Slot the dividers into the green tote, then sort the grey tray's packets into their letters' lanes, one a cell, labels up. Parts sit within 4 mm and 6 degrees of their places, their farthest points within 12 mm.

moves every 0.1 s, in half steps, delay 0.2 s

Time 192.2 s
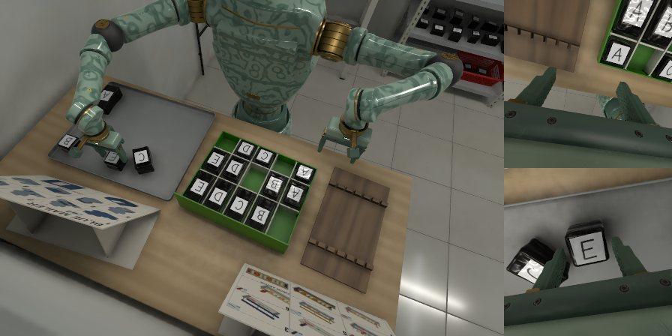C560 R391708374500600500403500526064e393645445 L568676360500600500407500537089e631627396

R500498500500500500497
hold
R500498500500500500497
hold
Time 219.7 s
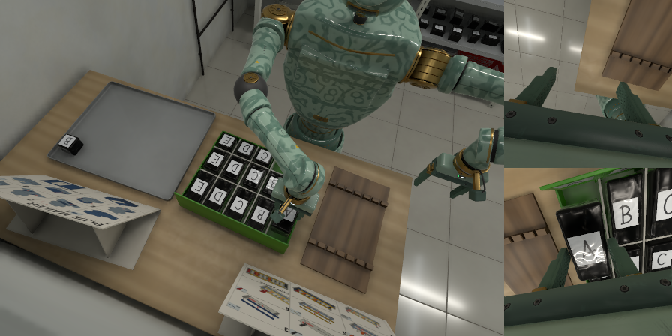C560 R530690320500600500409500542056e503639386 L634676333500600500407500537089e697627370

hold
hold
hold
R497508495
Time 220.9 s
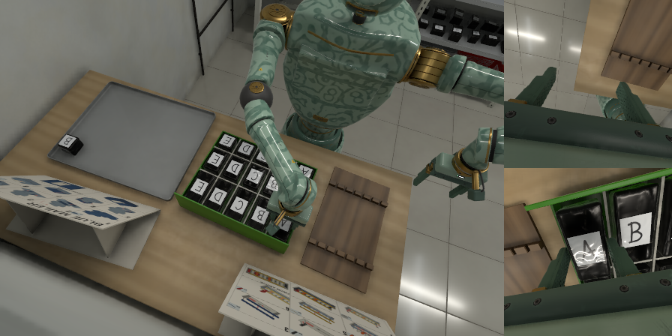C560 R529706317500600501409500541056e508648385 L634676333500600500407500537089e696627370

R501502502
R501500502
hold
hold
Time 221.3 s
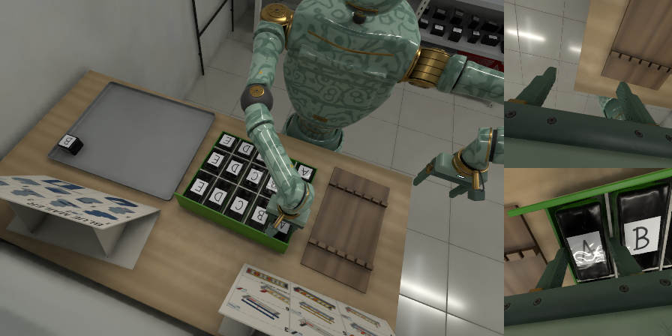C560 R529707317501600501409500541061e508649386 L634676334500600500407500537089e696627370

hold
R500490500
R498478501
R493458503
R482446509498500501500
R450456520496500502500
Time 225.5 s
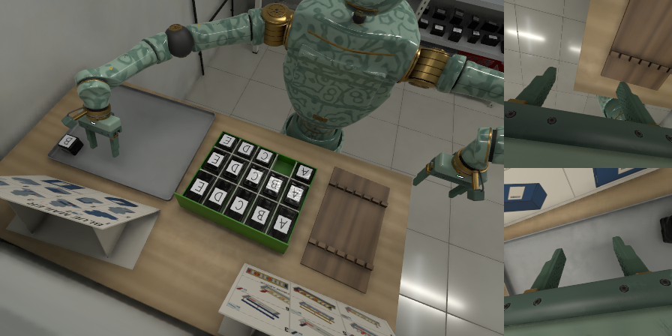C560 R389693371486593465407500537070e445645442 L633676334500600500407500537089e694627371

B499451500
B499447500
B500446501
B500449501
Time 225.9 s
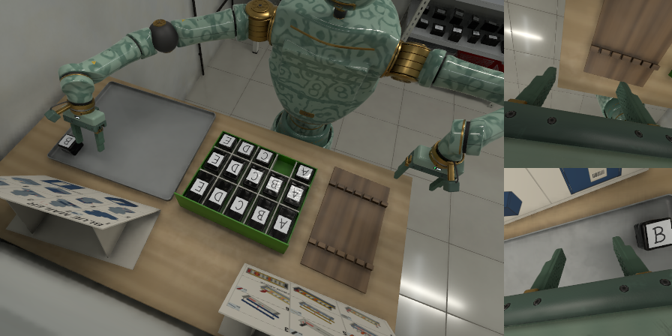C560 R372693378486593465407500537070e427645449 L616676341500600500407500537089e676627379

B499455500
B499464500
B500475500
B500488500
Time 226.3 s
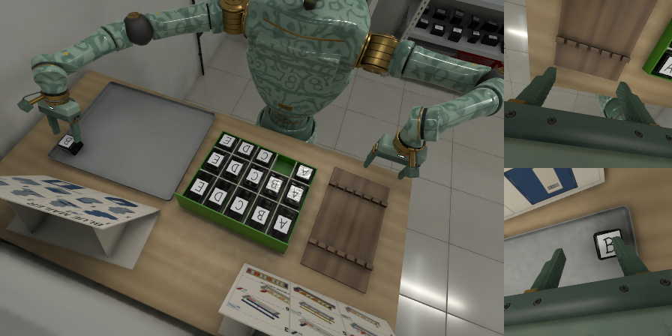C560 R351693386486593465407500537070e410645456 L595676350500600500407500536089e658627386

hold
hold
hold
hold
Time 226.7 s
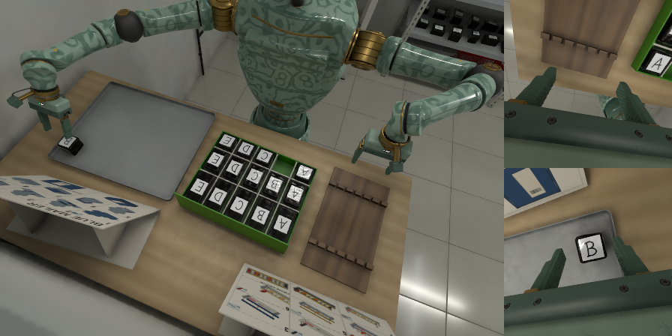C560 R349693387486593465407500537070e407645457 L593676351500600500407500536089e655627387

R498512501
R499526503500498500500
R497548504
R495564503500496500500
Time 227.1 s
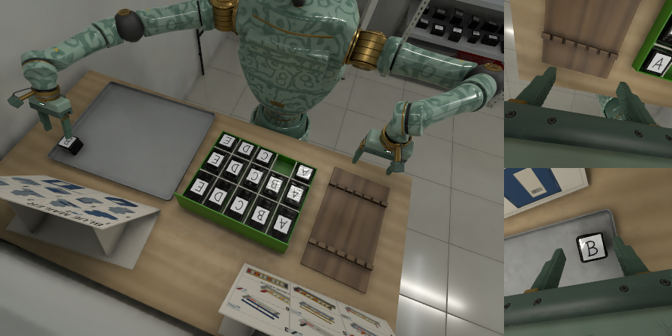C560 R349695387486593465407500537070e407646457 L593676351500600500407500537089e655627387

R496556502
R499536503
R501516502
hold
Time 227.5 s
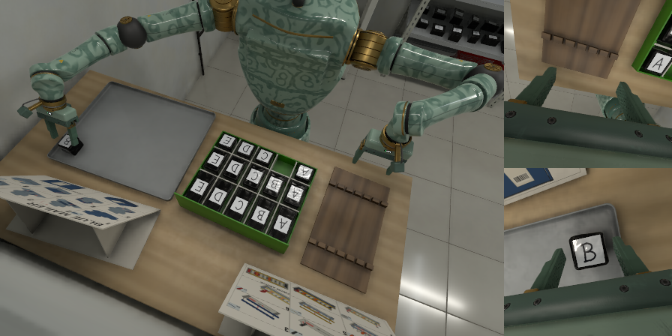C560 R348706387487593465406500535070e408651456 L593676351500600500407500536089e655627387

hold
R500498500500500500497
hold
R501498502500500500497
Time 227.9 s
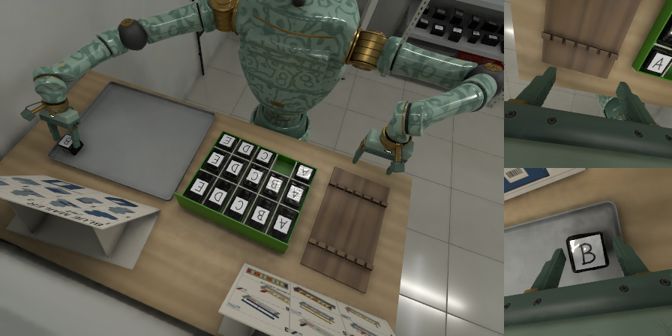C560 R348707388487593465406500535067e408651455 L593676351500600500407500536089e655627387

hold
R501500502500500500497
hold
R500498500500500500497
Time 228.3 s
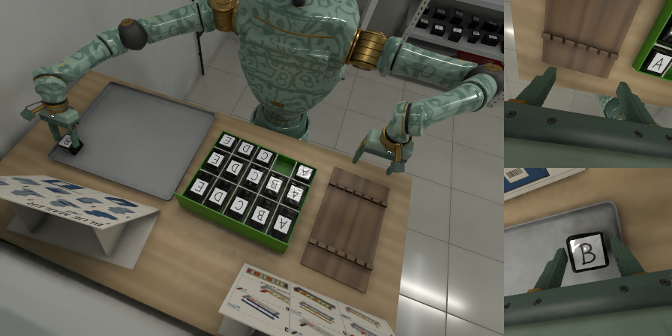C560 R348707388487593465406500535061e408651455 L593676351500600500407500536089e655627387

R500498500
R500498500500500500497
hold
R501498502500500500497
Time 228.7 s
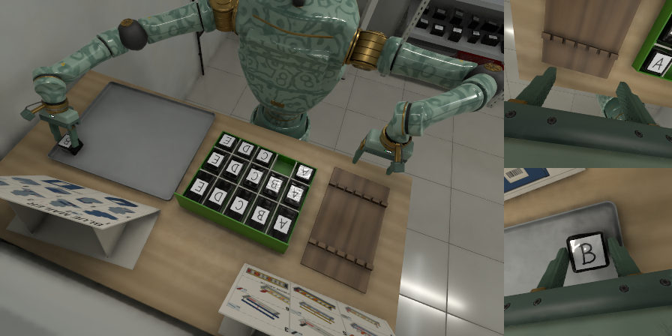C560 R348707388487593465406500535056e408651455 L593676351500600500407500536089e655627387

hold
hold
hold
hold
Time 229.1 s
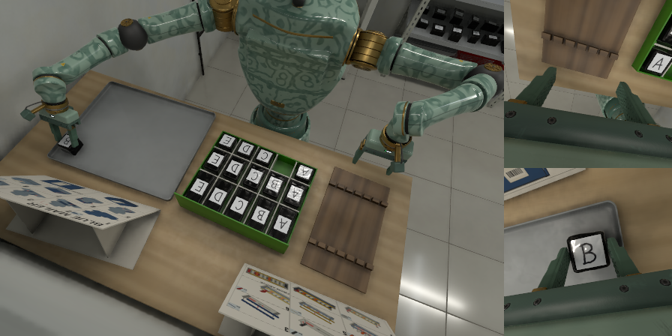C560 R348707388487593465406500535055e408651455 L593676351500600500407500536089e655627387

hold
R500496500
R500486500
R500470500
R500440500
R507420501
R537426498
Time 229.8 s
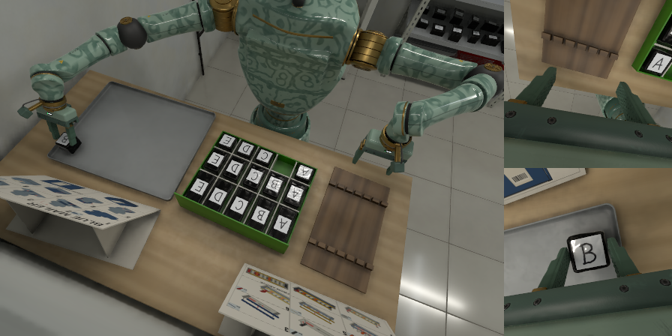C560 R348701387487593465406500535055e408648456 L593676351500600500407500536089e655627387

R570450493498502501500
R596474492
R608492490
R614500488
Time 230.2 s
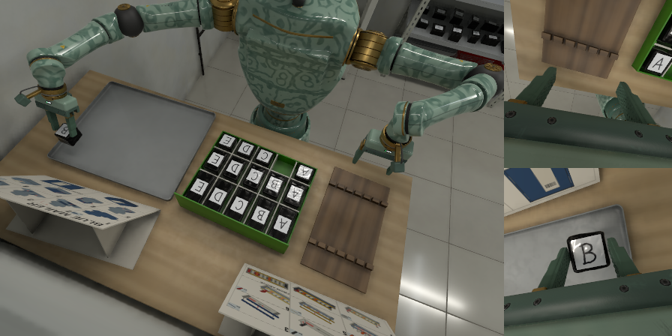C560 R363690386486593465407499536055e405644467 L593676351500600500407500536089e655627387

R614500488
R615500490499502498500
R615502490
R615502490
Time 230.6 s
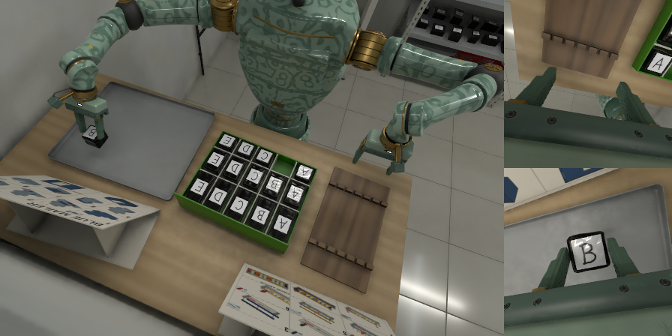C560 R387690383485592465407499537055e404645473 L593676351500600500407500536089e655627387

R615502490501500497500
R612500489
R614500488
R614500488499500498500
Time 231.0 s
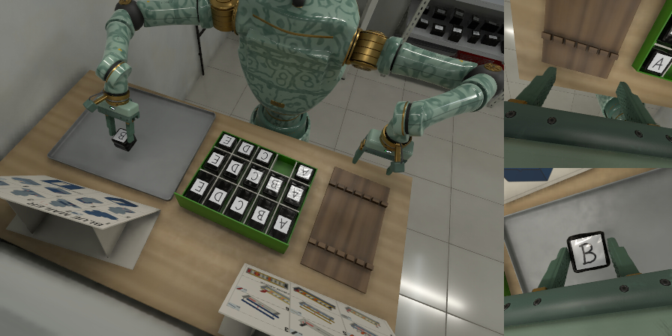C560 R410690381485593465407499538055e404645471 L593676351500600500407500536089e655627387

R613500490e507496455
R613500490
R612498489499502498500
R615498490
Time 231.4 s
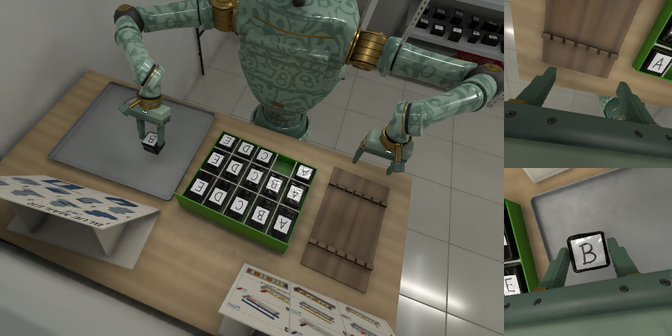C560 R434690378485593465408500538055e406645461 L593676351500600500407500537089e655627387

R613500490
R611500491
R611500491502500499500
R613500490
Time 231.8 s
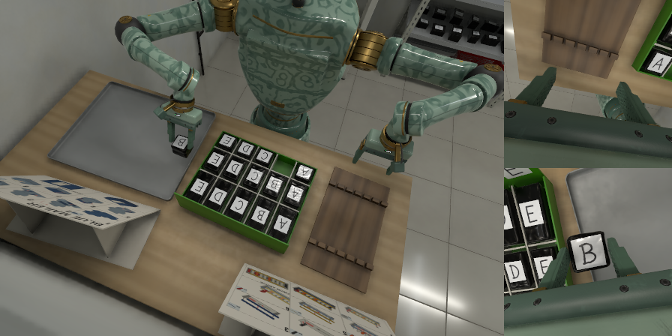C560 R454690376485593465408500539055e411645445 L593676351500600500407500537089e655627387

R612500489
R613500490499500498500e565484418
R611498491499502498500e571476422
R611498491e580470426
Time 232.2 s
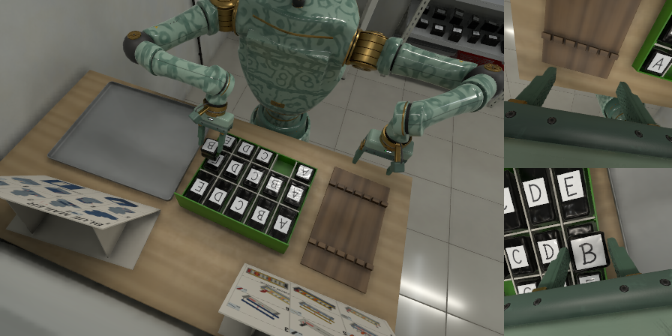C560 R478691374485593466408500539055e424643427 L593676351500600500407500536089e655627387

R611500491e586472430
R611500491
R611500491e593486444
R611498491499502498500e599482453
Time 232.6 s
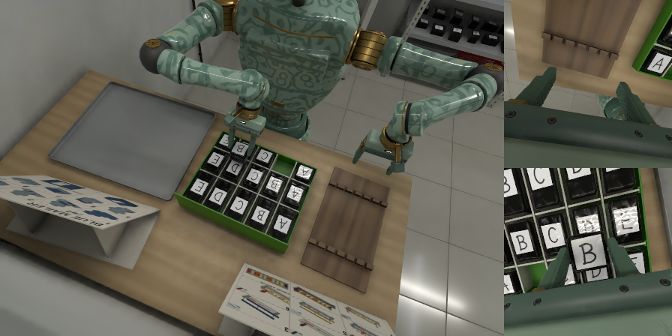C560 R501691371485593466409500540055e442638412 L593676351500600500407500536089e655627387

R609498492e601484461
R605500492e598494469
R593500491e589502478
R568498494
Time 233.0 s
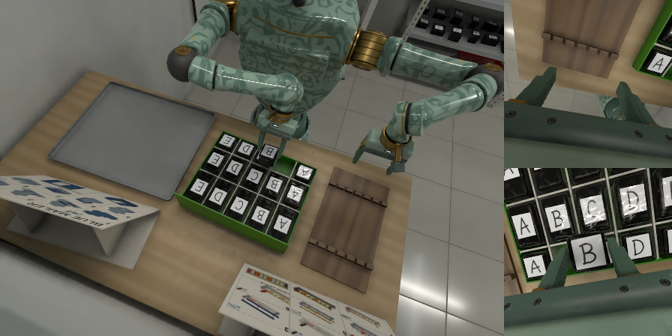C560 R524691369484593466409500542055e463635403 L593676351500600500407500536089e655627387

R541498498
R518498500
R504498500500500500500
R500498500
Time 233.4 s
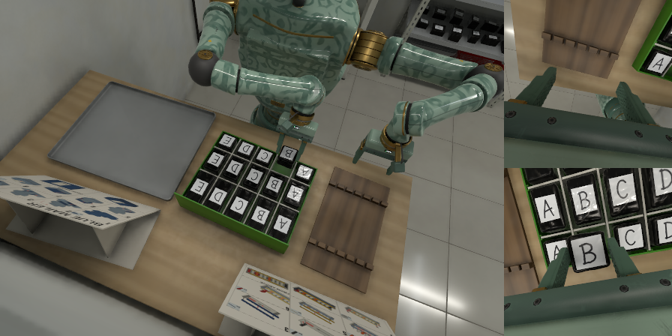C560 R534691368485593466409500541055e473636401 L593676351500600500407500536089e655627387

hold
R498500501
R496508500
R491518500
R491534500502502499500
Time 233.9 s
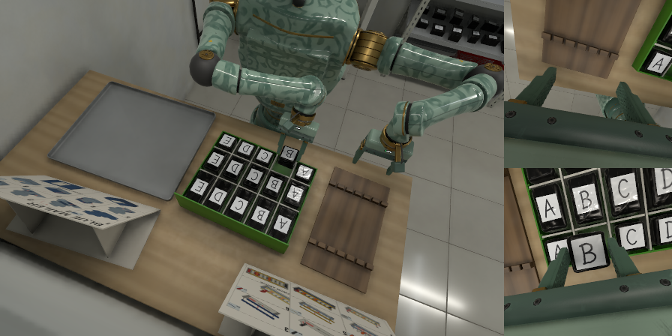C560 R534691368484593466409500542055e473636401 L593676351500600500407500536089e655627387

R494548501
R496554502e502518499
R498550501
R500538500
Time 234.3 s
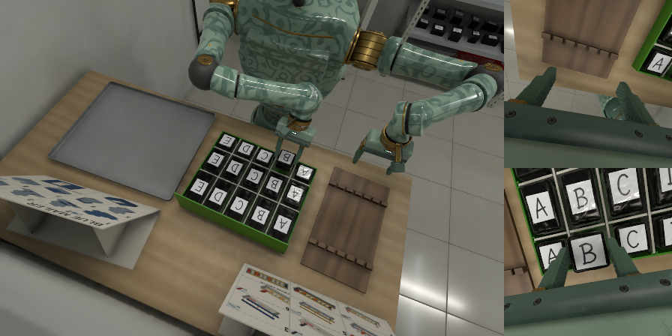C560 R532700368484593467409500542055e472641401 L593676351500600500407500536089e655627387

R501526502500500500505
hold
hold
hold
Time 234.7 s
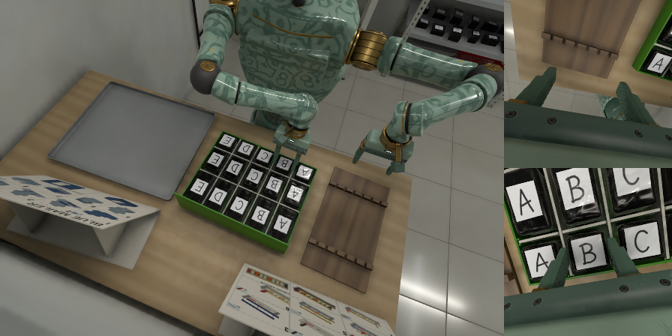C560 R532707368484593467409500542060e473643401 L593676351500600500407500536089e655627387

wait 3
R499490503
R499478503
R493456503
R483440510502500499500
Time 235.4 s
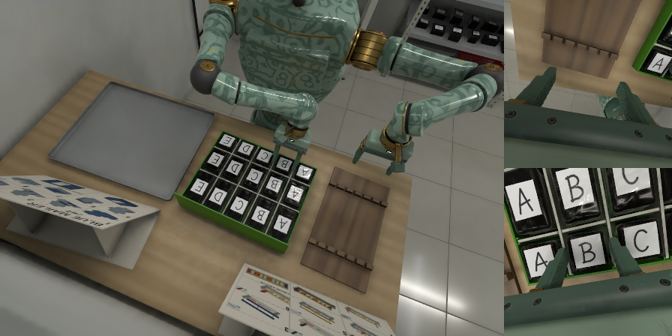C560 R532704368484593467409499542060e472642401 L593676351500600500407500536089e655627387

R457444530507498497500
R430458549513498496529
R415466558515498495500
R413468559516498492500
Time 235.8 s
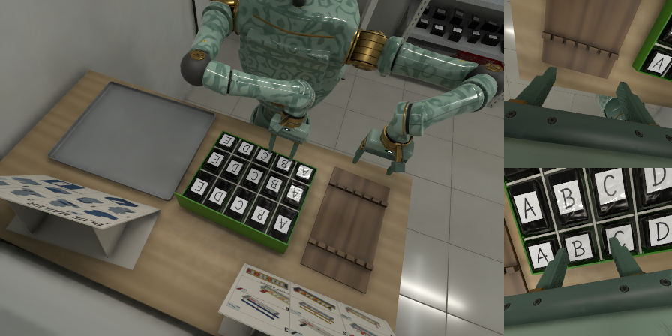C560 R522693375487595472409500541078e462635404 L593676351500600500407500536089e655627387

R411468560516498492500
R411468560517498494500
R411468560515498495500
R412468562517498494500
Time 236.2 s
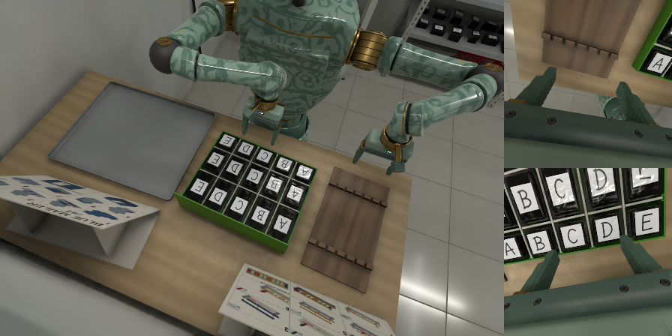C560 R506687386492598481408500540089e441633413 L593676351500600500407500536089e655627387

R412468562517498494500
R413468559517498494500
R418470557516498497500
R427474551514498498500
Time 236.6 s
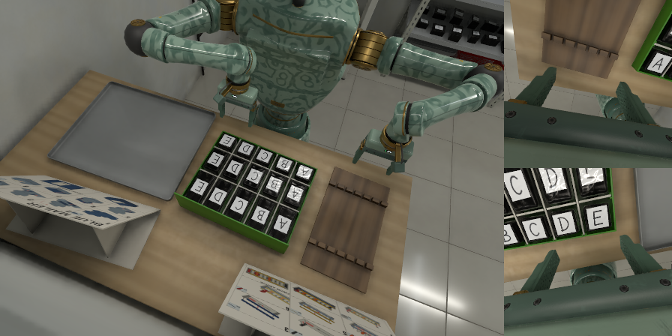C560 R486680400498600493407501538089e423631429 L593676351500600500407500536089e655627387

R447480538510498498500
R467488524508498498500
R484494512
hold
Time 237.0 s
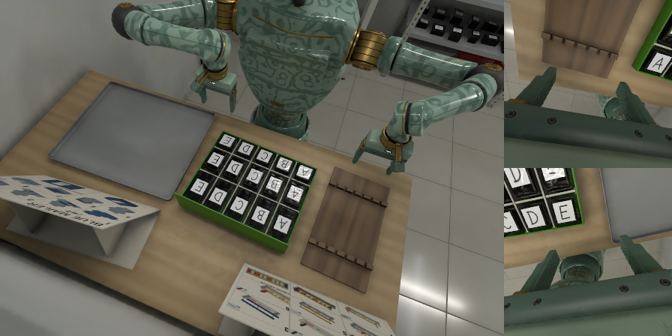C560 R476676407500600499407500536089e414629442 L593676351500600500407500536089e655627387

hold
hold
R498502490500494500460
R495508476500484500460
R492518455500468500460
